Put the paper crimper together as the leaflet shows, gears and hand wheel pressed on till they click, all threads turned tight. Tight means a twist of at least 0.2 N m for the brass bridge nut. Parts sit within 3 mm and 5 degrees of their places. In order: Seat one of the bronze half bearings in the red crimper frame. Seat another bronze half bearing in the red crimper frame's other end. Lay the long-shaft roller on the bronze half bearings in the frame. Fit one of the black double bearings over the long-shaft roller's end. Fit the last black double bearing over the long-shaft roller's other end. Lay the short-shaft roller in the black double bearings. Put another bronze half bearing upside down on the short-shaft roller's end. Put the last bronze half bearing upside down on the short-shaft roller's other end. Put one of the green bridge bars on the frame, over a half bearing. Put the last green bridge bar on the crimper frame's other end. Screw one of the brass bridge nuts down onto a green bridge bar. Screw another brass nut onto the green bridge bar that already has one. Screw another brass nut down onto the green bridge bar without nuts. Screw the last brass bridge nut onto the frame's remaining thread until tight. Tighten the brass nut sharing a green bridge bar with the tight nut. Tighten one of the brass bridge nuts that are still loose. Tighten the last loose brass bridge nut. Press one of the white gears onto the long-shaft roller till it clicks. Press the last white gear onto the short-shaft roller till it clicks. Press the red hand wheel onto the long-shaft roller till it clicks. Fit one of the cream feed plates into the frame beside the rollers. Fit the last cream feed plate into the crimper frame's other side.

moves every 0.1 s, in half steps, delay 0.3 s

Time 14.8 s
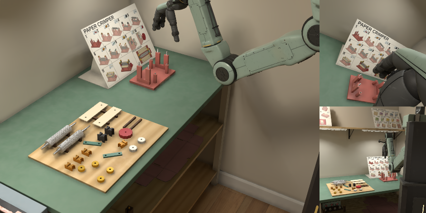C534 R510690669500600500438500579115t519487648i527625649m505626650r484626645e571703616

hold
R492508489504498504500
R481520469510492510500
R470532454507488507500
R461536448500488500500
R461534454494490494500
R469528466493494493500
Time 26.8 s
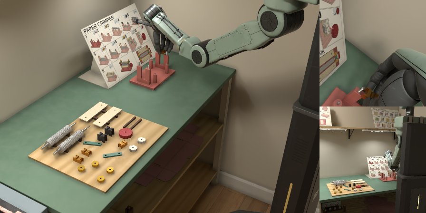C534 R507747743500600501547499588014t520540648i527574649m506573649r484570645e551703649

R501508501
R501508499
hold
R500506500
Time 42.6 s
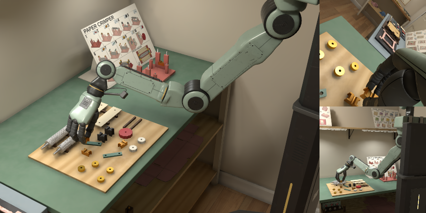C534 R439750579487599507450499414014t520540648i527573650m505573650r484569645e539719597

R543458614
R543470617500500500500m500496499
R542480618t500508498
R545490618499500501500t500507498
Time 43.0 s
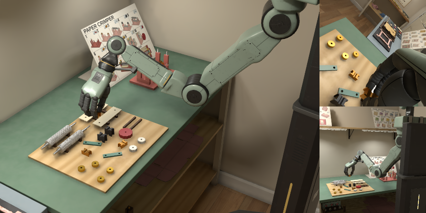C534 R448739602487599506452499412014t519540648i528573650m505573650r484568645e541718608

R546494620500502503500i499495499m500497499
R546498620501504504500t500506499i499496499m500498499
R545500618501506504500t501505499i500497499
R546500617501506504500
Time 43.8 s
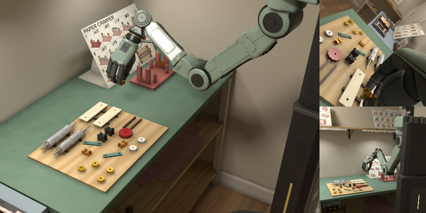C534 R468735654481598506448495415015t520539649i528573650m505573650r484568645e551716632

R545500615501506504500t500504499
R539500607501500499500t500505499i500497499
R535502597503494492500t500506499m500498499
R528506581502490487500r500499500
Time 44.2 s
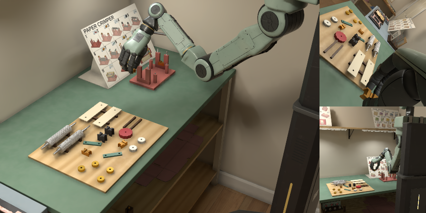C534 R478735680477597507443493418015t520539649i527573650m505573650r484568645e556711645

R519514557502488487500
R512520541502488487500
R511524534500488489500t500504499
R507530521500492492500t500503499
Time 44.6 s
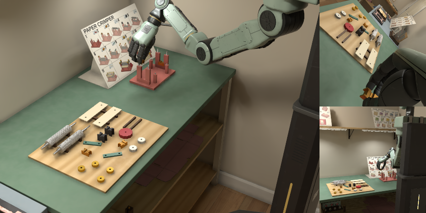C534 R485737700482598506448495415015t519539649i527573650m505573650r484568645e554697657

R503536506i500498500m500499500
R500526500
R499508499
hold
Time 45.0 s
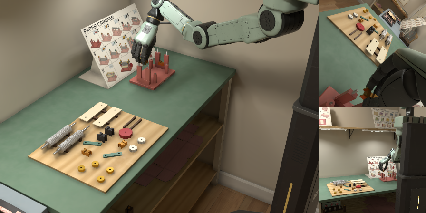C534 R487742706488599504454498411015t519539649i527573650m505573650r484567645e552689662

Rt500503499
Rt500502499i500498499
R499502499503500500500
R499502496504500499500
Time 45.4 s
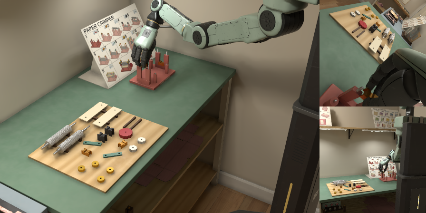C534 R487746706489599505454499411015t519539649i527574650m505573650r484567645e552689662

Rt500506499i500498499
Rt500509498i500496499m500498499
Rt501510498i500495499m500497499
Rt500508498
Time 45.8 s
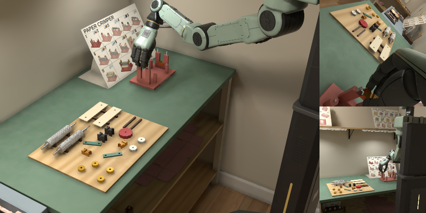C534 R487746706489599507454501411016t519538649i527573650m505573650r484567645e552691661

R500500500t500506499i500495499
R500502500503498503500t500504499i500496499m500498499
R501504499504498504500t500504499i500497499
R501506499t500503499i500498499m500499499
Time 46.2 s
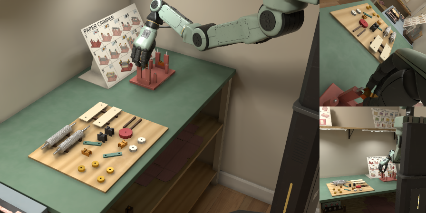C534 R487746706489599507454501411014t519540649i527574650m505573650r484567645e552691661

R500506500501500501500t500503499
R500508500i500499500
R500508500
Rt501506499i499497500
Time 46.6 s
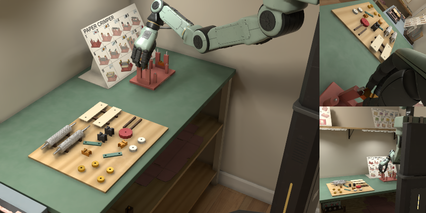C534 R487747706487599509454502411015t519539649i528573650m505573650r484567645e553693660

Ri499496499
R500500500t500505499
Rt500503499i500497499
R500502500
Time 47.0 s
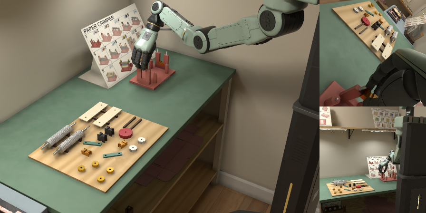C534 R487748706487599509454502411015t519539649i527574651m505573650r484567645e553693660

R500516500500500497500t500502499i500498499
R500534500500498497500m500499500
R497546500500498497500
R497550500499500496500t501506499i500497499
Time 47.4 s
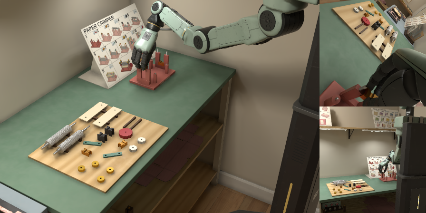C534 R487749706487599509454502411015t519539649i527573650m505573650r484567645e553693660

R499542501500500497500t501508498i500496499m500498499
R500530500
R500514500
R500504500t501506499
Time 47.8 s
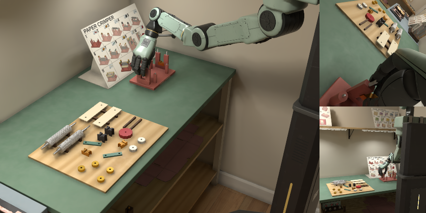C534 R487758706490599508455503411015t519539649i527573650m505572650r484567645e551690661

hold
Rt500505499
Rt500504499i500497499m500499500
R500502500499500499500t500502500i500499500
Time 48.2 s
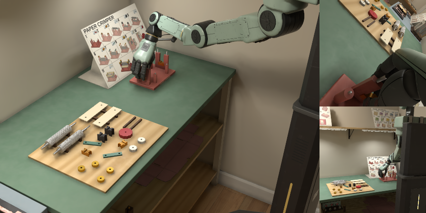C534 R487762706490599508455503411014t519540649i527573650m505572650r484567645e550688662

Rt500499500i500501500m500501500
R500500500499500499500r500501500
Rt500499500i500501500m500501500r500502500
Rt500499500i500501500m500501500
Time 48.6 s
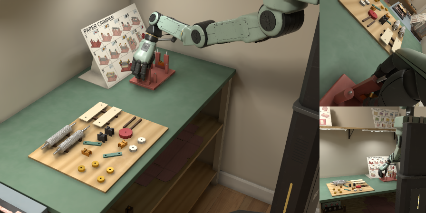C534 R487762706491599508455503411015t519539649i527574650m505572650r484567645e550687662

Rt500497500i500503500m500503500r500503500
R500500500t500494500i500505500m500505500r500507500
Rt500496500i500503500r500510500
hold
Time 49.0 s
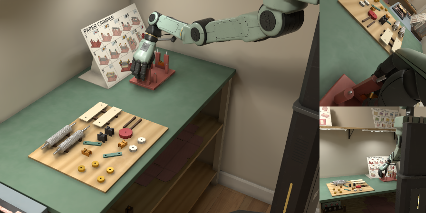C534 R487762706491599507455503411018t519538649i527575650m505574650r484569645e550686663

R500496500
R500474500
R500448500
R499424496
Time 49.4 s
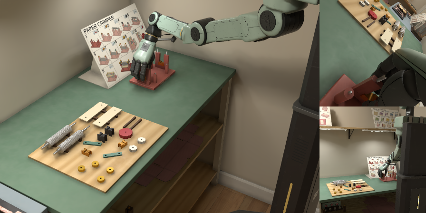C534 R487762706491599507455503411026t519533649i527579650m505578650r484579645e550686663

R497412491500502500500t501501500i500499500m500499500r500499500
R486430474499510501500t501498500i500503500m500503500r500503500
R470468446497522500500t500494500i500506500m500507500r500506500
R459494426494528500500
